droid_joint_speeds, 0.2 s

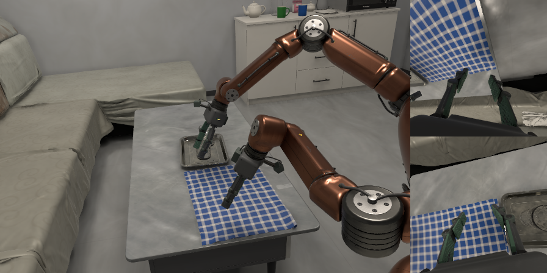R joints -23 139 14 84 142 -27 173, 808 -574 148, 47 3 -88, 7 -100 0, 74. L joints 110 19 -70 88 61 -81 58, 760 -225 151, 34 -24 -91, 56 83 -1, 60. Torso joints 16. Camera 939 637 786, -12 -89 -43, -98 16 -7

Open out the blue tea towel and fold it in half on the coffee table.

done
